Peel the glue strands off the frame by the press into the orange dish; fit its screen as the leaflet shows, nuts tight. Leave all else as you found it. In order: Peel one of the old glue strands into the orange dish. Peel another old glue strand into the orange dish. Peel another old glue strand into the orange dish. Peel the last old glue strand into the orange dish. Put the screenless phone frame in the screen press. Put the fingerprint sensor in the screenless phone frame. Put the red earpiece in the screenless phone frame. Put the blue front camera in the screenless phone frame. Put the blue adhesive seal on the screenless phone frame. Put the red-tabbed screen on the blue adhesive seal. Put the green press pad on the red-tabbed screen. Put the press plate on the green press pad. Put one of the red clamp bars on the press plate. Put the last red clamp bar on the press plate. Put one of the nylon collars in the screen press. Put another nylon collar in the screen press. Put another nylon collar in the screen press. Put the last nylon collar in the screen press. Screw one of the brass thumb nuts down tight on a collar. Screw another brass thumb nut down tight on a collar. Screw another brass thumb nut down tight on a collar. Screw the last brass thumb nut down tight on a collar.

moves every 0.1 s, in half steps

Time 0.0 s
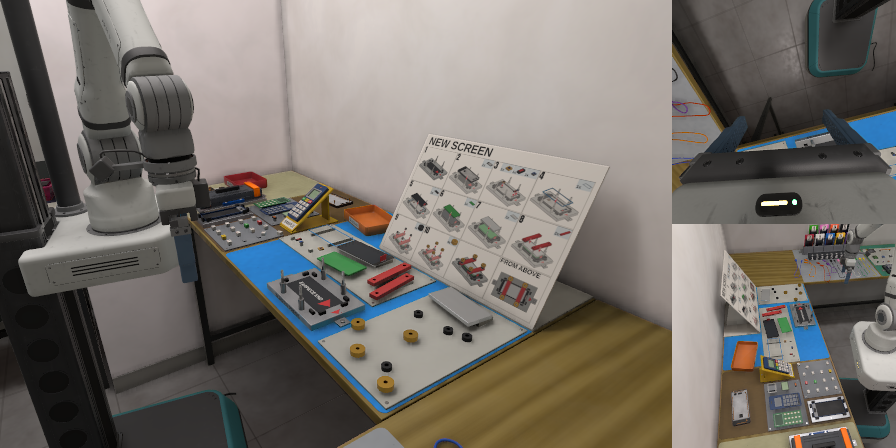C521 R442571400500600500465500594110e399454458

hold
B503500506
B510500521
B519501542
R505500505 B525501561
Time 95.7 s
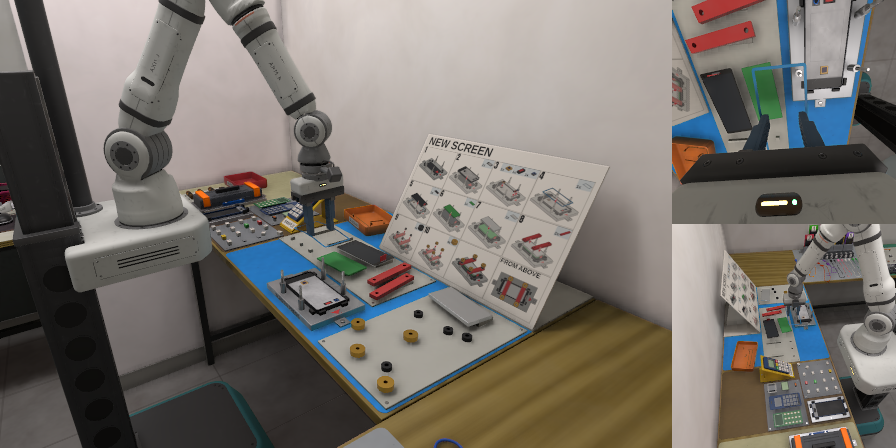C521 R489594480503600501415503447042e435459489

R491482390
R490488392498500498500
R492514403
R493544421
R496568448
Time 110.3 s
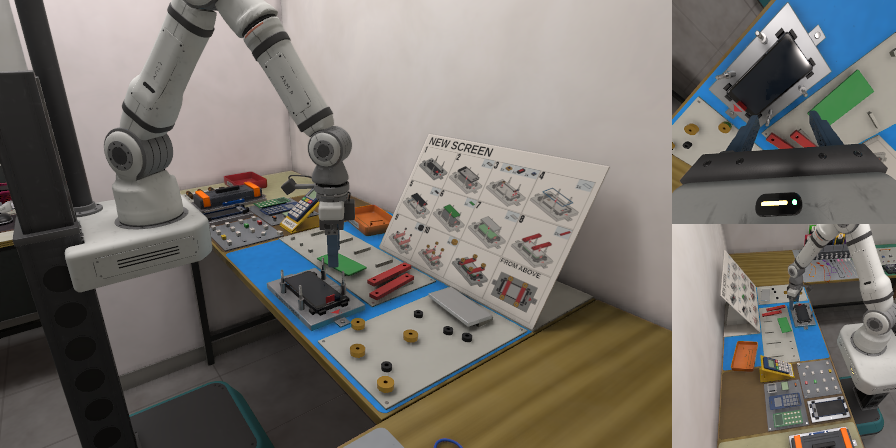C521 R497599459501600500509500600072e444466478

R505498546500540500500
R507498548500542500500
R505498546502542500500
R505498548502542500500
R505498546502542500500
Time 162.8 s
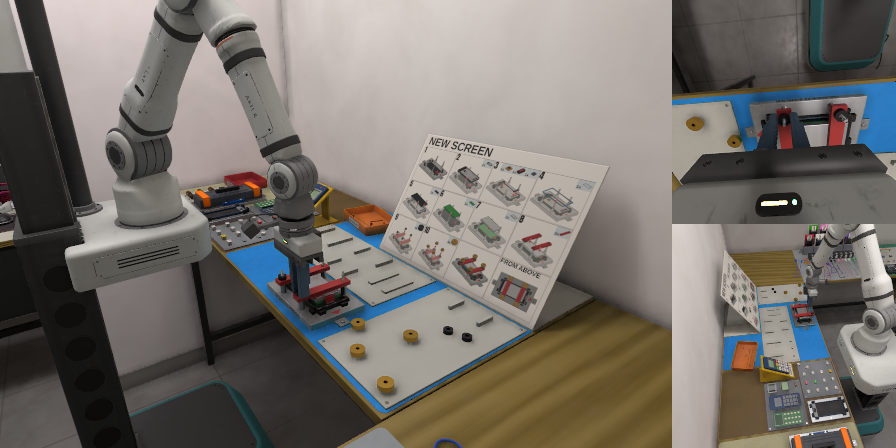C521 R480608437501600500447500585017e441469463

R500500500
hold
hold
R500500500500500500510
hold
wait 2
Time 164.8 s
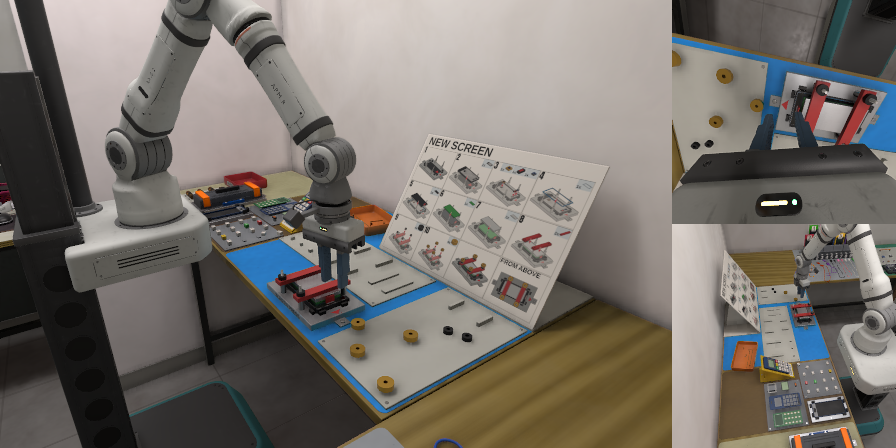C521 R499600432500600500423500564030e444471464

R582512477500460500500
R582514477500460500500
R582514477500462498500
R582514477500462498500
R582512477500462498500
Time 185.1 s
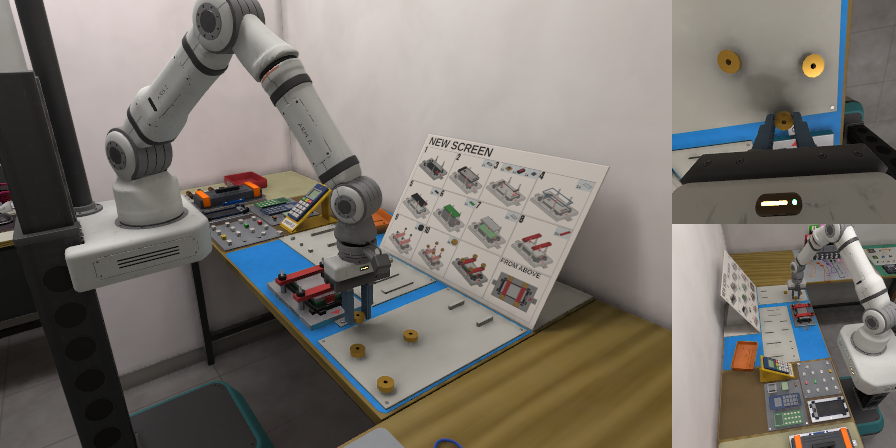C521 R507613424500600500412500453026e455485456

R490446541500480500500
R486448560500470500500
R484450572500466500500
R483452578500464500500
R483456578500464500500
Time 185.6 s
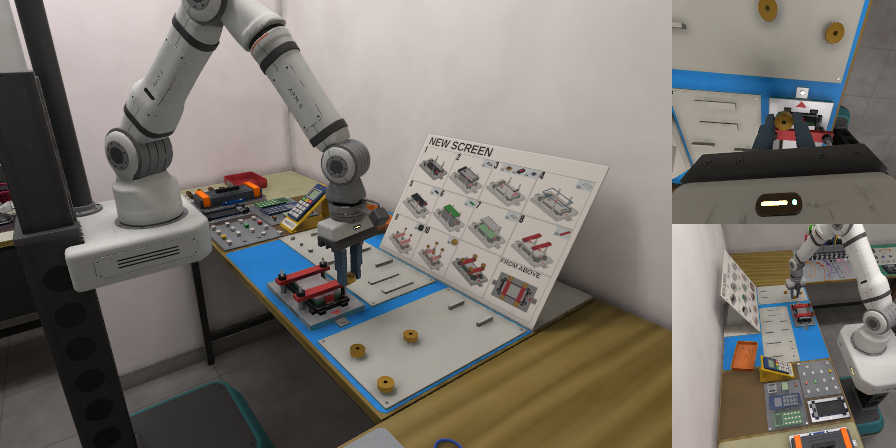C521 R504601440501600499428500431026e449473467

R485468568502466500500
R487484557502470502500
R491508535502482502500
R497524518
R497522506
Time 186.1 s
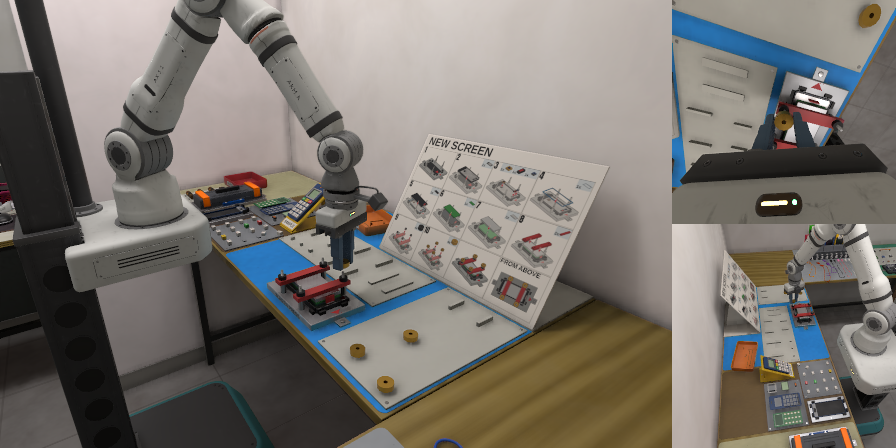C521 R501601450500600500441500420026e447469473

R500510500
hold
hold
hold
R500502500
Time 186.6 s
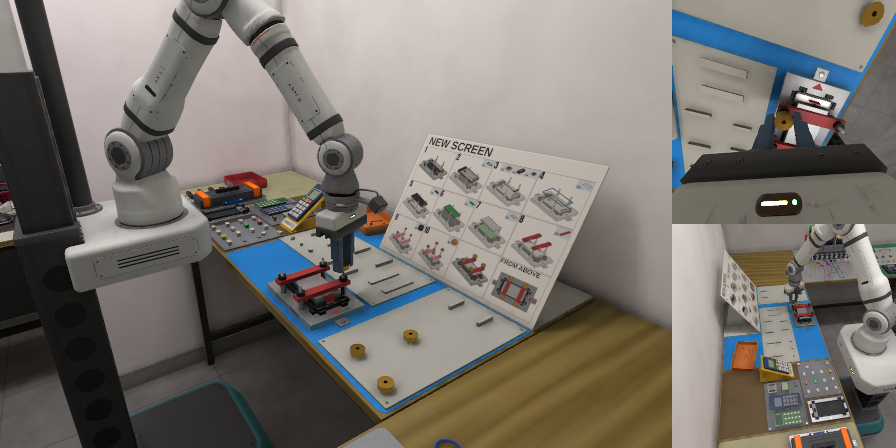C521 R501601450500600500440500420026e448470473

R500506500
R500510500
R500510500
R498508500
R500510500
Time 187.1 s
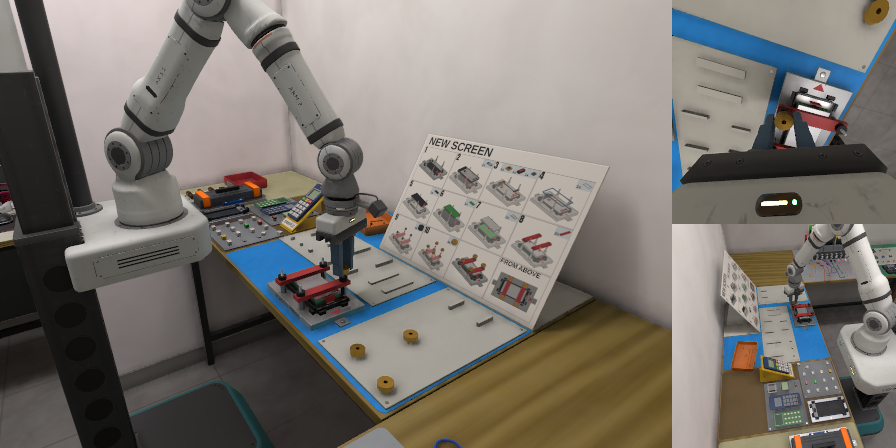C521 R501603450500600500440500420026e449471472

R500510500
R500508500
R500504500498500498500
hold
hold
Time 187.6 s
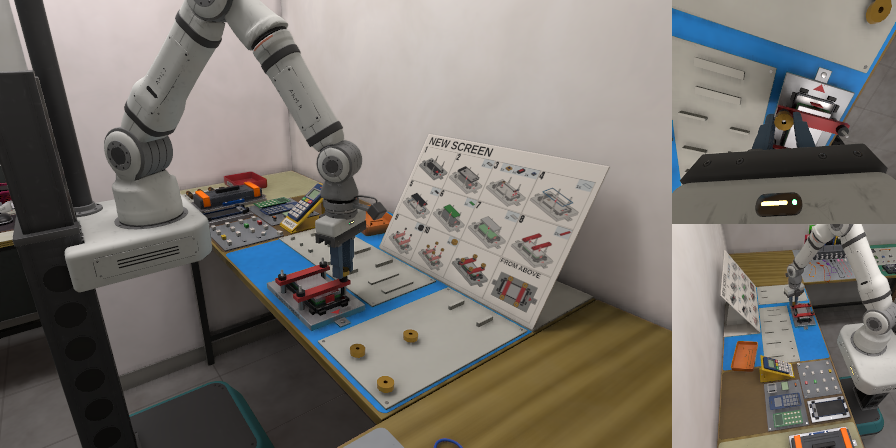C521 R501605450501600500440500420026e449472472

R502504500500546500490
R502504500500590500500
R502504500500618500500
R502504500500622500500
R502504500500624498500
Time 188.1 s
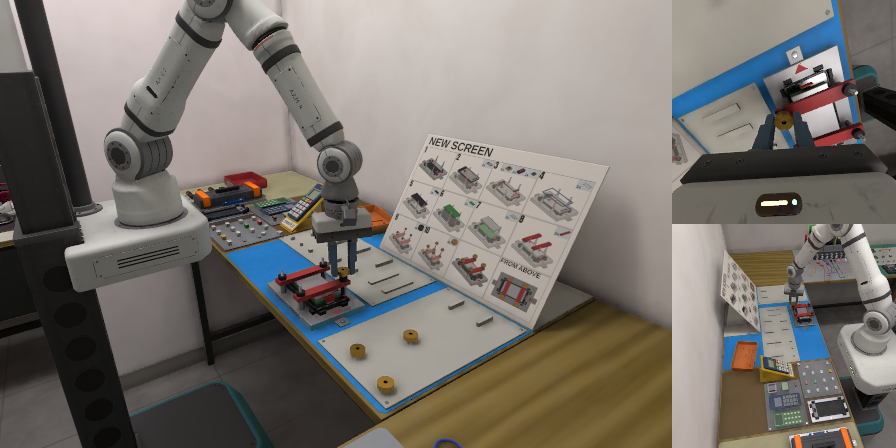C521 R501605450500600500401500487026e449472472

R502504500500622498500
R502504500500622500500
R502504500500624500500
R502504500500624498500
R502504500500624498500
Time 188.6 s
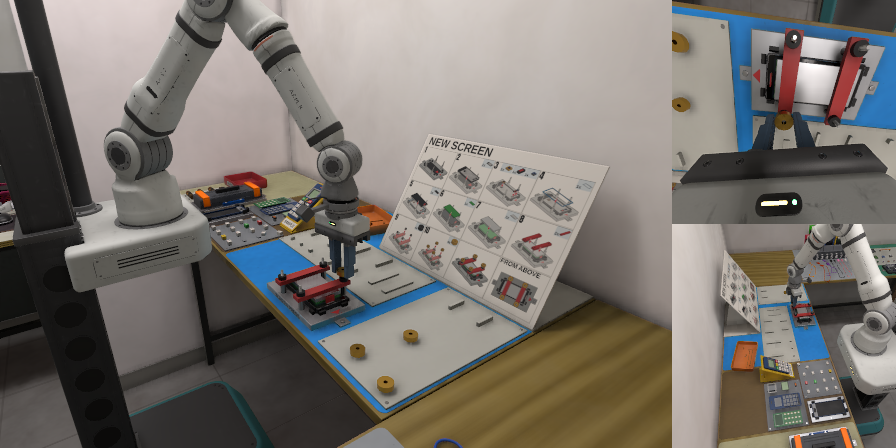C521 R501605450500600500439501579026e449472472

R502504500500624498500
R502504500500624500500
R502504500500622500500
R502504500500622500500
R502504500500624498500
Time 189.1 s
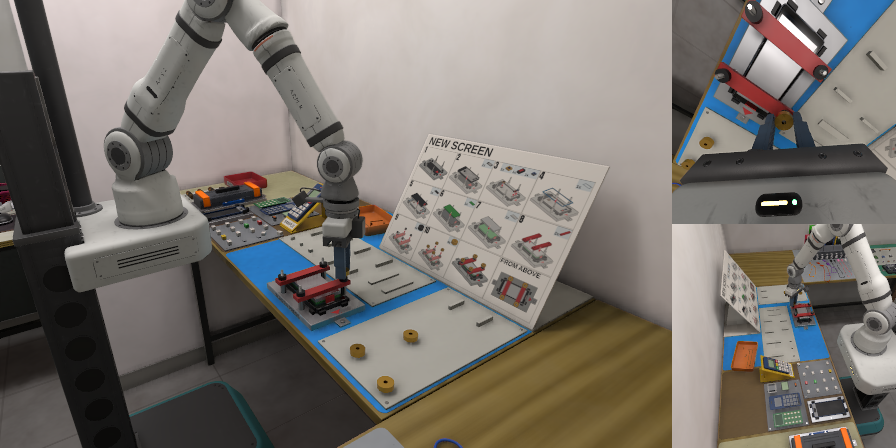C521 R501605450500600500538500593026e450472472

R502504500500624498500
R502504500500624500500
R502504500502622500500
R502504500500622498500
R502504500500624500500
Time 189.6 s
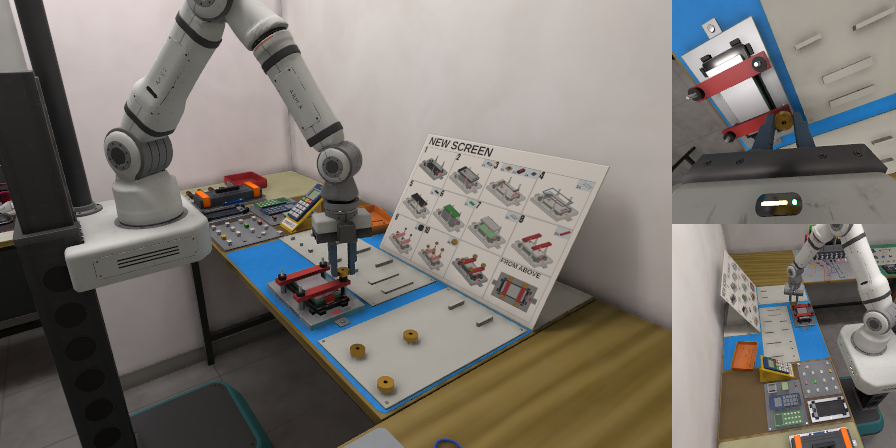C521 R501605450500600499599500514026e450472472

R502504500500624500500
R502504500500624498500
R502504500500622498500
R502504500500622498500
R502504500500624500500
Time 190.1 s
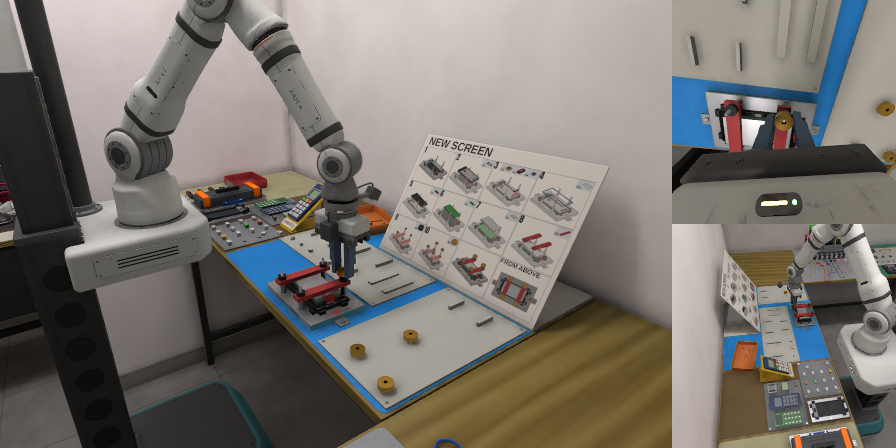C521 R501605450500600500561500421026e450472472

R502504500500624500500
R502504500500622498500
R502504500500614498510
R502504500500576500506
hold
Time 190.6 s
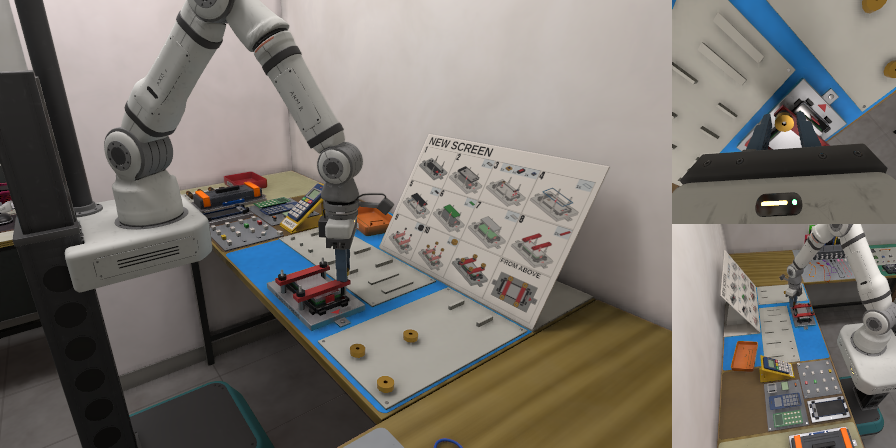C521 R502605451500600500481500402036e450472472

R500500500500506500500
hold
hold
hold
hold
R498500500500454500500
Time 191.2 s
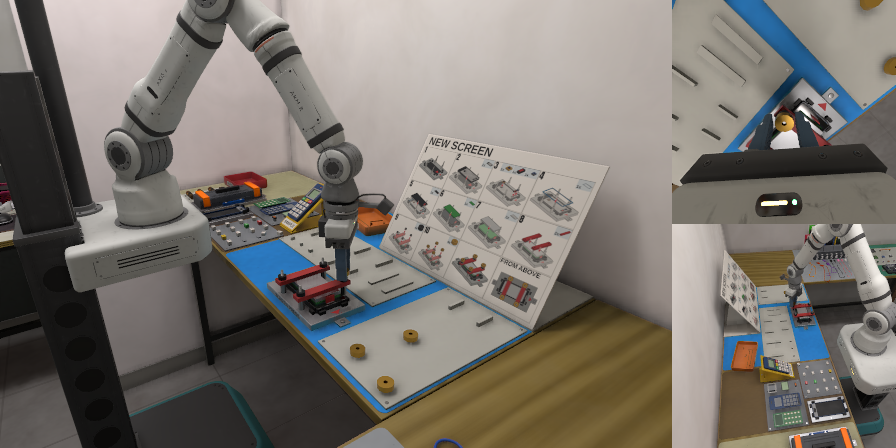C521 R502605451501600500481500402032e450472472

R500500500500406500500
R500500500500380500500
R500498500500378500500
R500498500500378500500
R500498500500378500500
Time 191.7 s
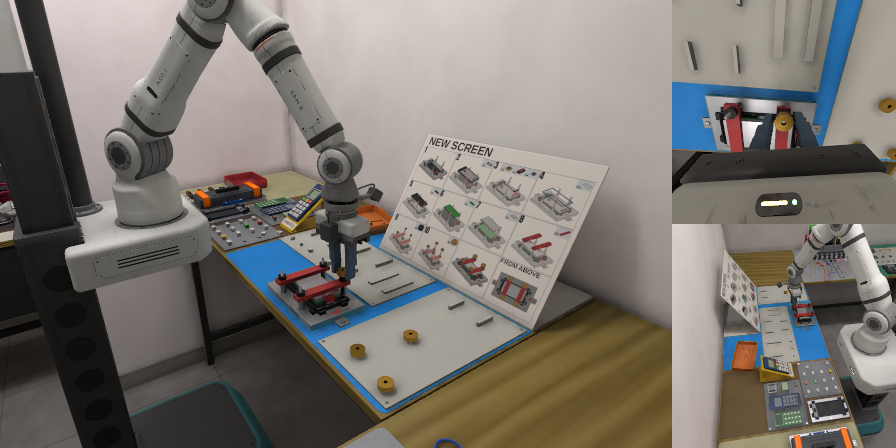C521 R501605450501600500574499432032e450472472

R500500500500378500500
R500500500500378500500
R500500500500378500500
R500500500500378500500
R500500500500378500500
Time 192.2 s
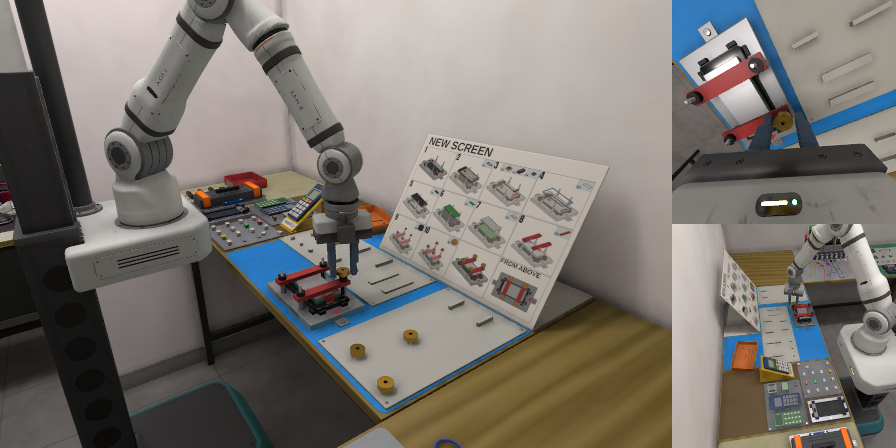C521 R502605451501600500595499530032e450472472

R500498500500378500500
R500498500500378500500
R500498500500378500500
R500500500500378500500
R500500498500378500500
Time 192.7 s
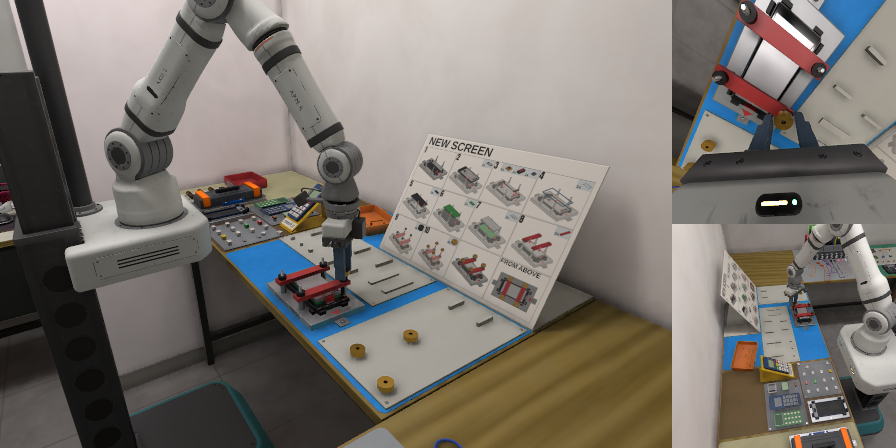C521 R502605451501600500522500598032e450472472

R498500498500378500500
R498500500500378500500
R500498500500378500500
R500498500498378500500
R500498500498378500500
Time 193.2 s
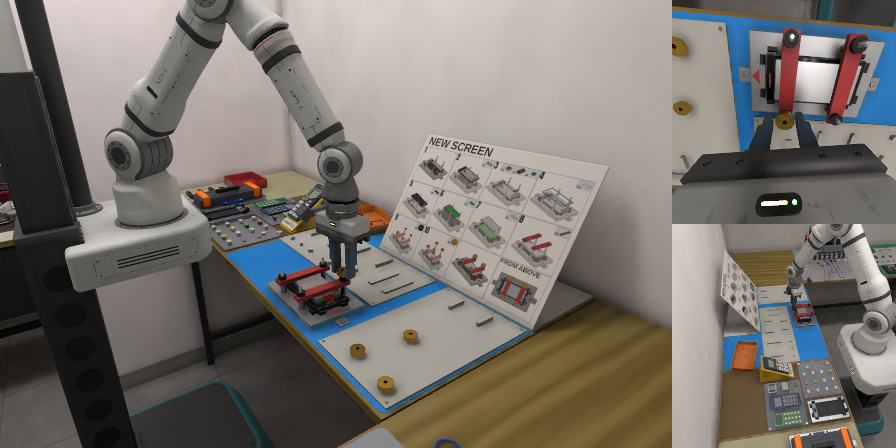C521 R501605450500600500426501568032e450472472

R500500502500378500500
R500500500500378500500
R500500500500378500500
R500498500500378500500
R500498500500378500500
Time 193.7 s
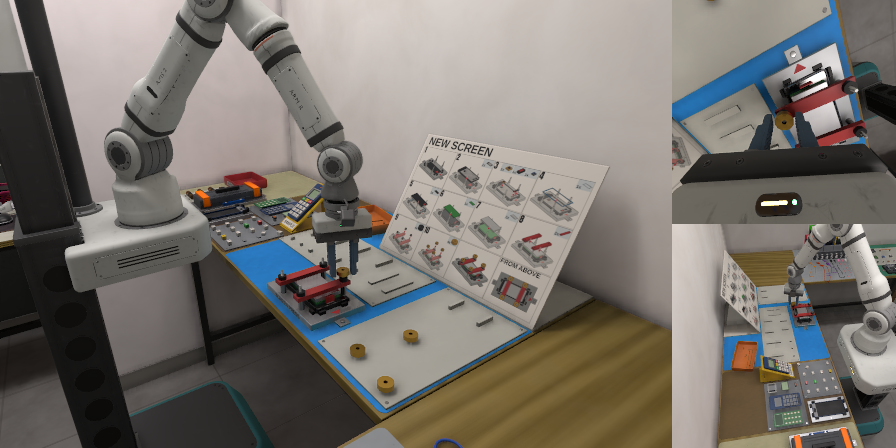C521 R501605450500600500405500470032e450472472

R500500500500378500500
R500500500500386500500
R500500500500426500500
R500498500500468500500
hold
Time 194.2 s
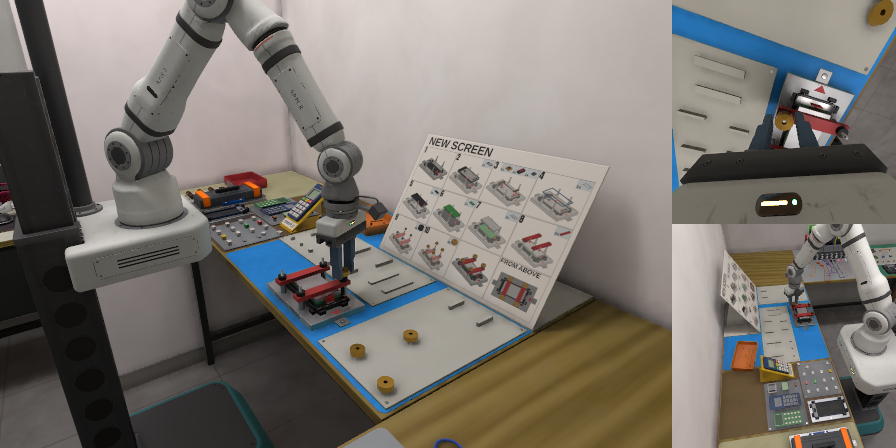C521 R501605450500600500442500418032e449472472

R500500500
hold
R500500500500526500486
R500500500500570500500
R500500500500606500500
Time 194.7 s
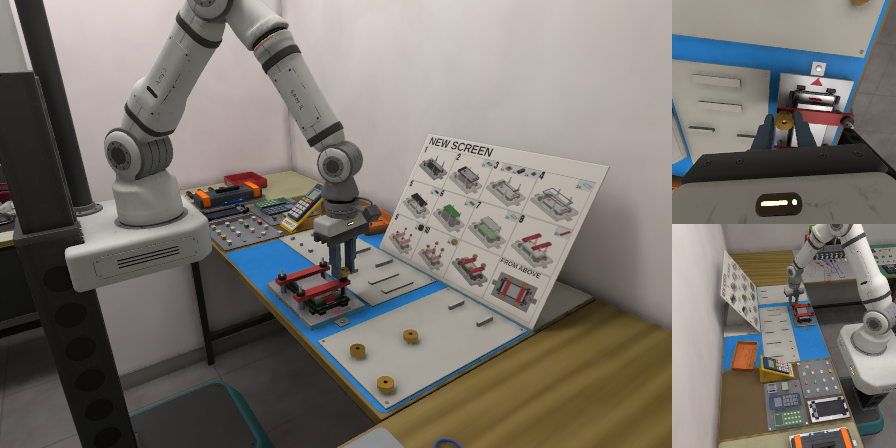C521 R501605450500600500421500439027e449472472

R500500500500620500500
R500500500500622500500
R502500500500622500500
R502500500500622500500
R502500500500622500500
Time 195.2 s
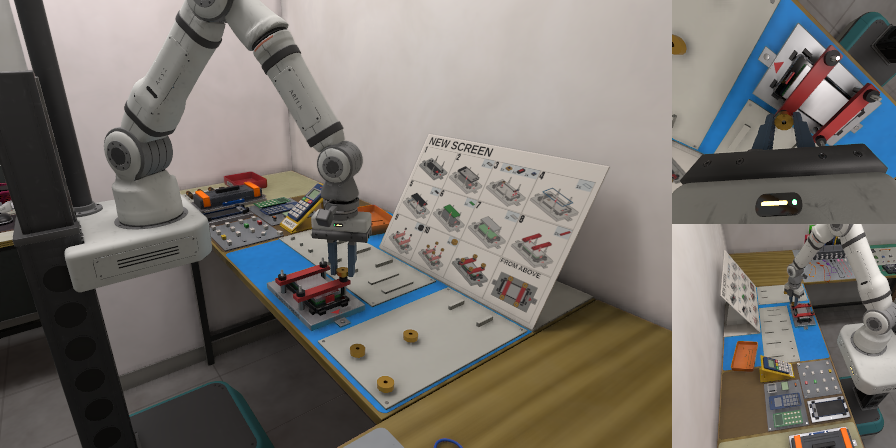C521 R501605450500600500407500538026e450472472

R502500500500622500500
R502500500500622500500
R502500500500622500500
R502500500500622500500
R502500500500622500500
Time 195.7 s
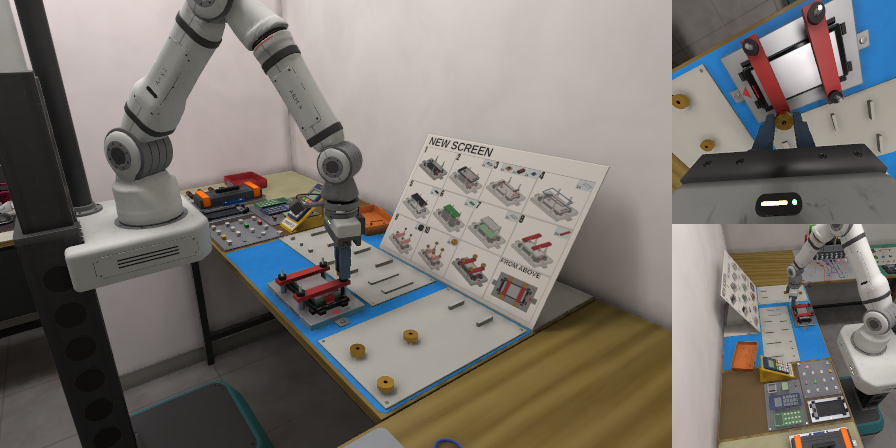C521 R501605450500600500486500599026e450472472

R502500500500622500500
R502500500500622500500
R502500498500622500500
R502500498500622500500
R502500498500622500500
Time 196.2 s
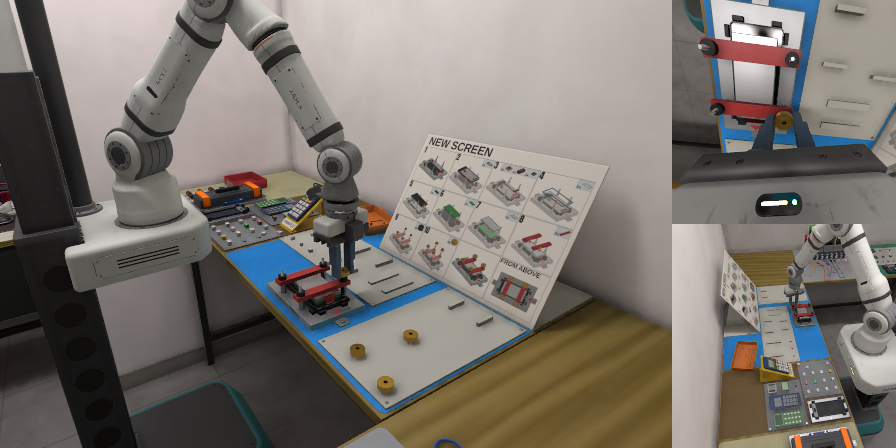C521 R501605451500600500579500562026e450472472

R502500498500622500500
R502500498500622500500
R502500498500622500500
R502500498500622500500
R502500498500622500500
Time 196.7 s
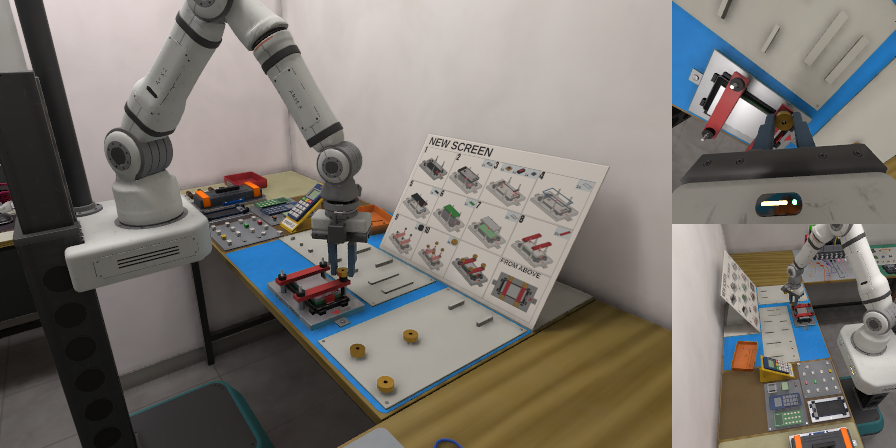C521 R501605451501600500593499463026e450472472

R500500498500622500500
R500500498500622500500
R500500498500622500500
R500500498500622500500
R500500500500622500500
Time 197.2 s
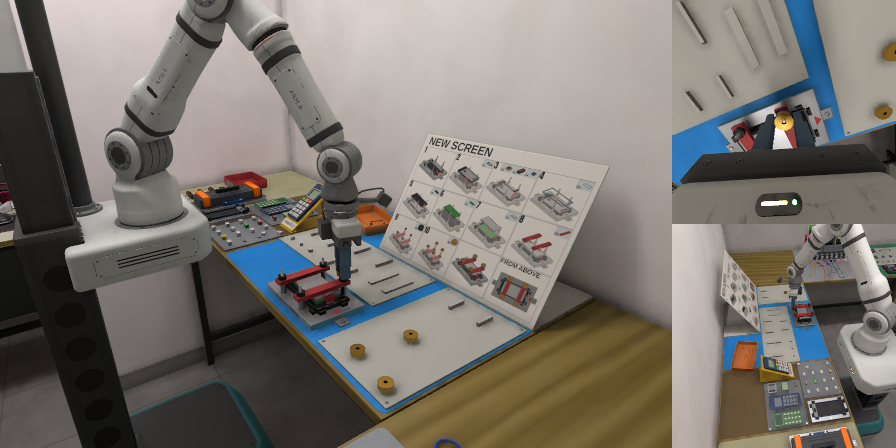C521 R501605450501600500514500401026e449472472

R500500500500598500510
R500500500500552500505
R500500500500516500500
hold
hold
R500500500
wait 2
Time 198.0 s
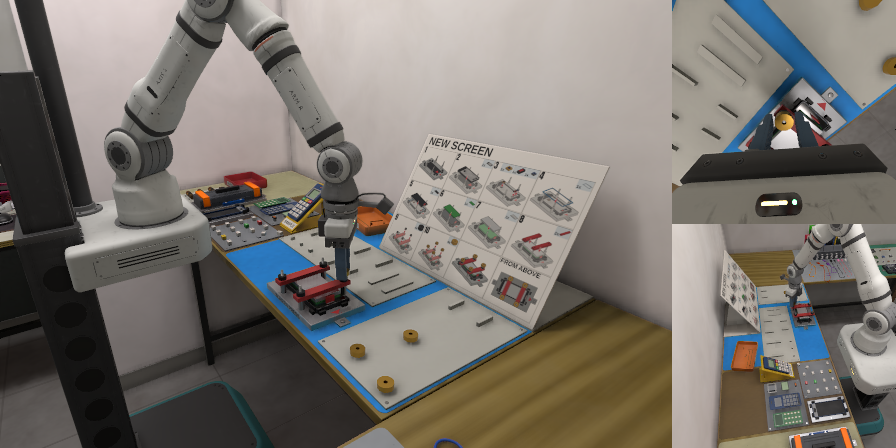C521 R501605450501600500480500402031e450472472

hold
hold
R500500500500454500500
R500500500500408500500
R500500500500380500500
R500500500500378500500
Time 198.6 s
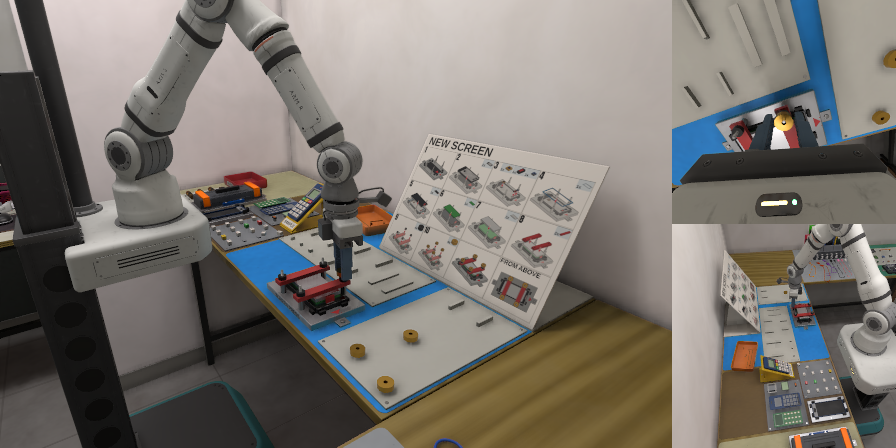C521 R501605450501600500540499408031e450472472

R500500500500378500500
R500500500500378500500
R500500500500378500500
R500500500500378500500
R500498500500378500500
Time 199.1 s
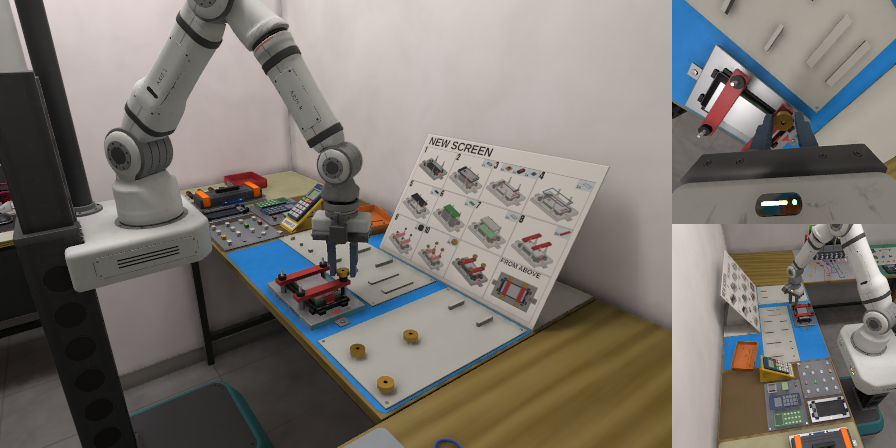C521 R502605450501600500599499488031e450472472

R500498500500378500500
R500500500500378500500
R500500500500378500500
R500500500500378500500
R500498500500378500500
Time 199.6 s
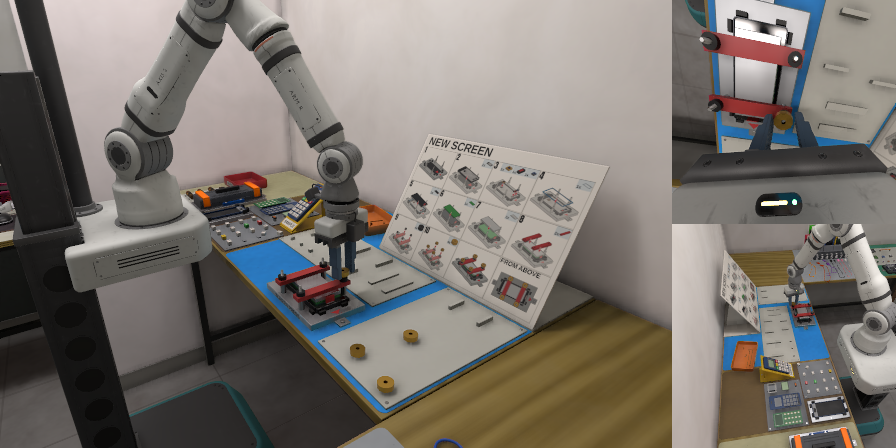C521 R502605451501600500560499580031e450472472

R498500500500378500500
R500500498498378500500
R500500500498378500500
R500500500500378500500
R500500500500378500500
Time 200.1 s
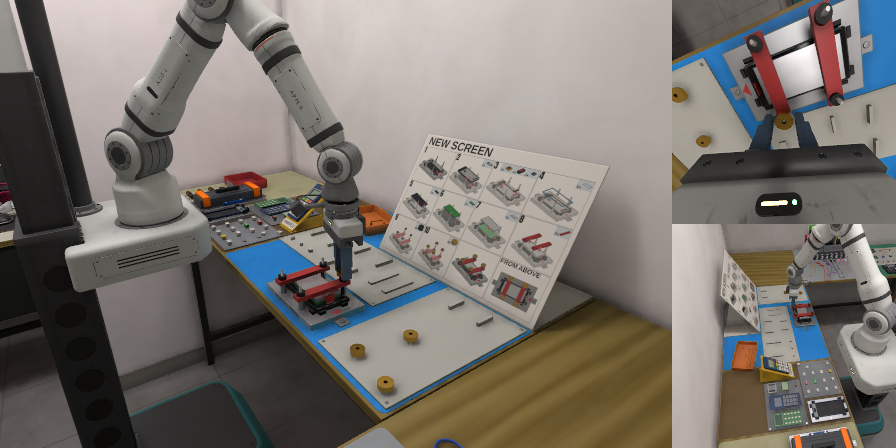C521 R501605450501600500460500592031e450472472

R500500500500378500500
R500500500500378500500
R500500500500378500500
R500500500500378500500
R500498500500378500500
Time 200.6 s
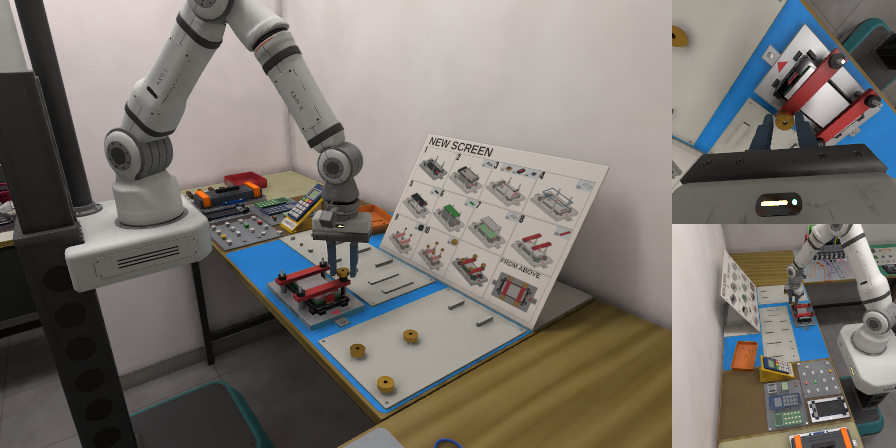C521 R501605450500600500401500512031e450472472

R500498500500378500500
R500500500500378498500
R500500500500378498500
R498500500500386500500
R500500500498424500500
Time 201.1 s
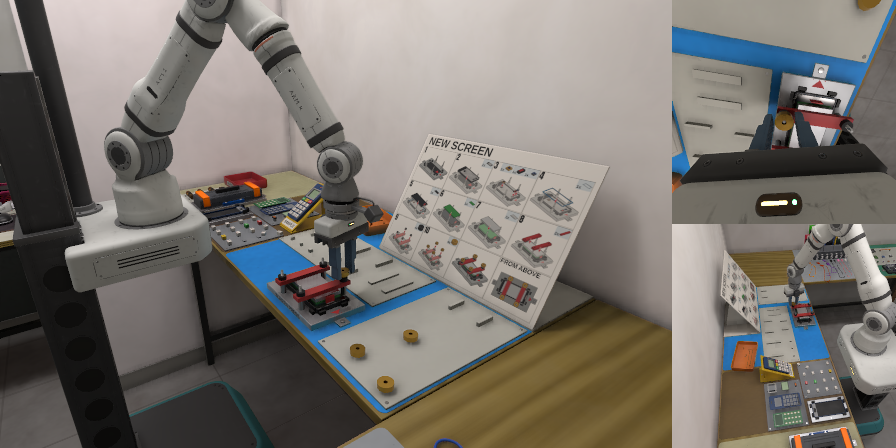C521 R501605450500600500437500422031e450472472

R500500500
hold
hold
hold
R500500500500546500487
R500500500502592500500
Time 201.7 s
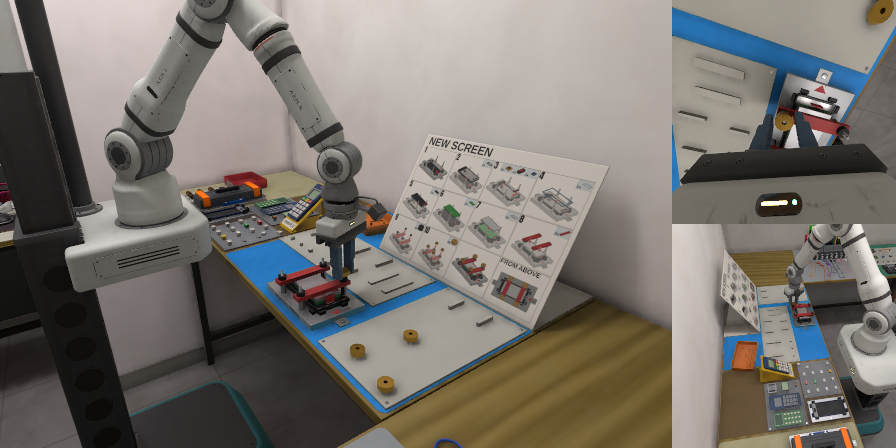C521 R501605450501600500435500424031e450472472

R500500500502620500500
R500500500500622500500
R500500500500622500500
R502500500500622500500
R502500500500622500500
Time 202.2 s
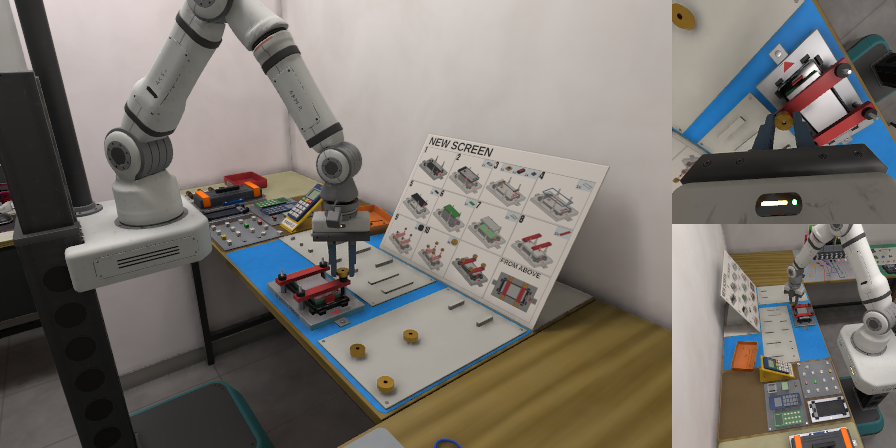C521 R501605450501600500402501518026e450472472

R502500500500622500490
R502500500500622500500
R502500500500622500500
R502500500500622500500
R502500500500622500500
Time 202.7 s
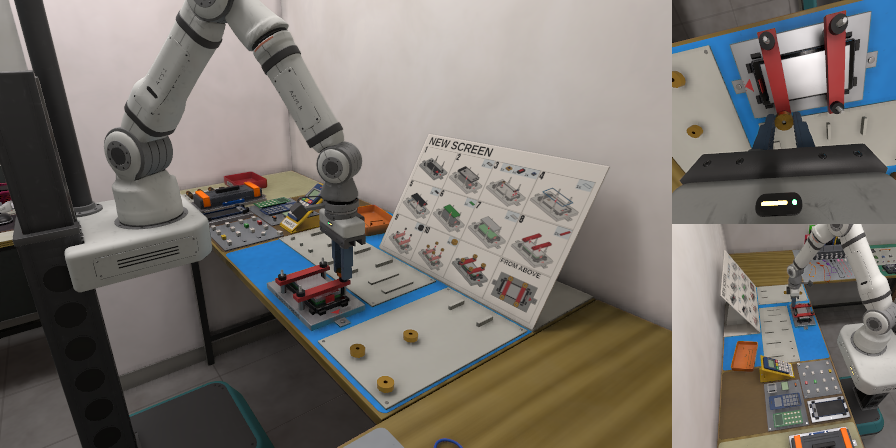C521 R501605450500600500466501594025e450472472

R502500500500622500500
R502500500500622500500
R502500500500622500500
R502500498500622498500
R502500498500622498500
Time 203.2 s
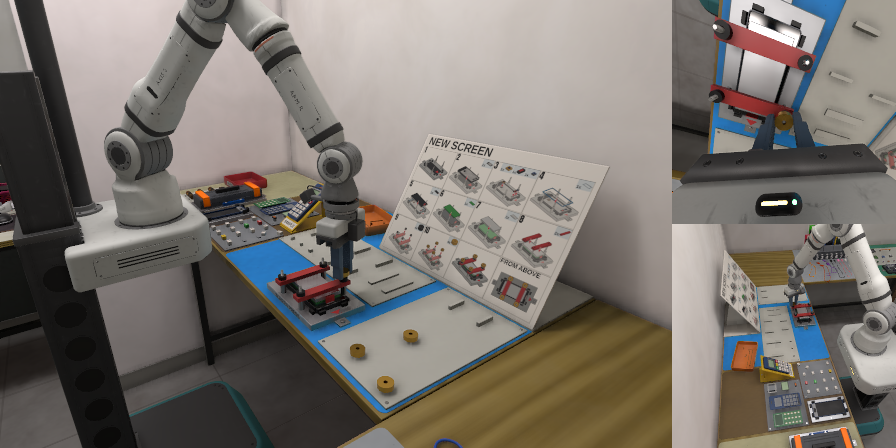C521 R501605451500600500564500577025e450472472

R502500498500622500500
R502500498500622500500
R502500498500622498500
R502500498500622498500
R502500498500622500500
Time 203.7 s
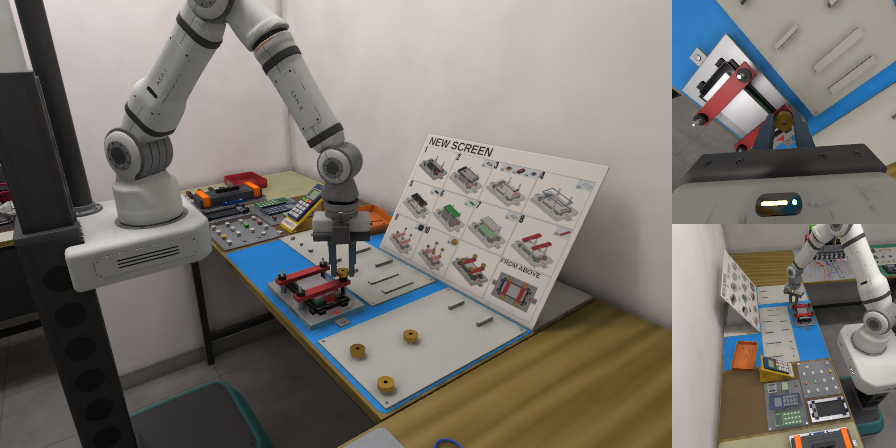C521 R501605451500600500599500483025e450472472

R500500498500622500500
R500500498500622500500
R500500498500622500500
R500500498500622500500
R500500498500622500500
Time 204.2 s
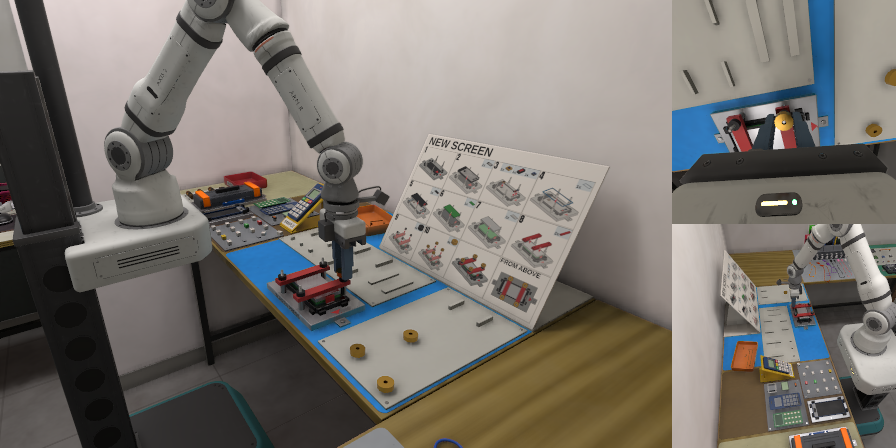C521 R501605451500600500535500406025e450472472

R500500500500616500510
R500500500500576500506
R500500500500532500500
hold
R500500500
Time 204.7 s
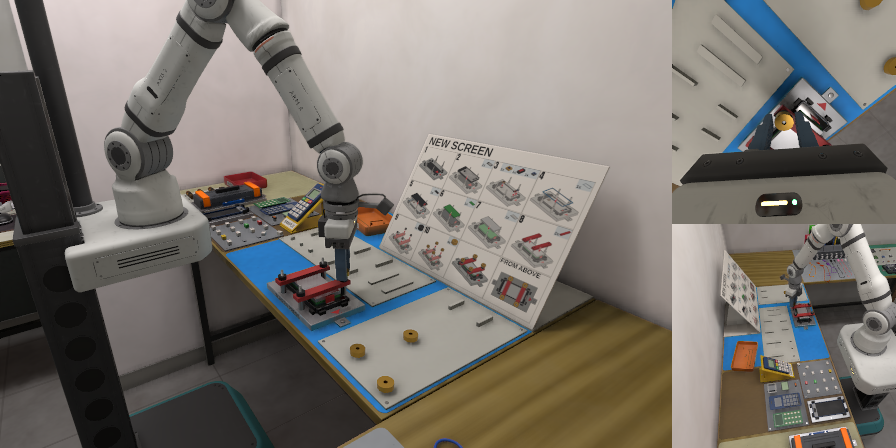C521 R501605450501600500481500402031e450472472

hold
hold
R500500500500454500500
R500500500500408500500
R500500500500380500500
R500500500500378500500
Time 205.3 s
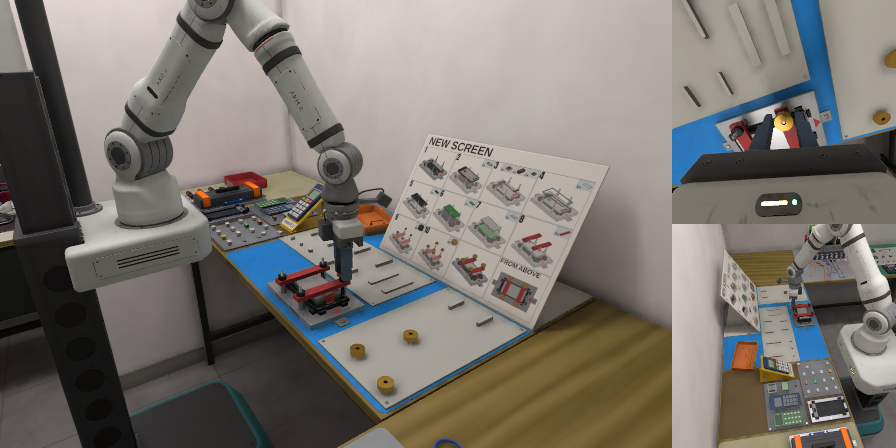C521 R501605450500600500540500408031e450472472

R500500500500378500500
R500498500500378500500
R500498500500378500500
R500498500500378500500
R500500500500378500500
